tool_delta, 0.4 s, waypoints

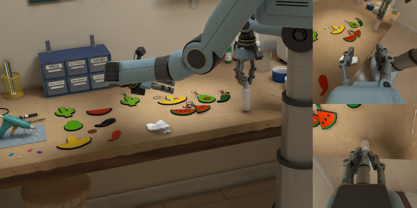R 288 697 1817, -2 100 1, 94 2 34, 19. L -16 626 1637, 62 46 64, 76 -15 -63, 60. Camera 815, -2 39 92, 100 6 0

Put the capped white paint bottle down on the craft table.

R500500511500500500482 L500500500500500500500
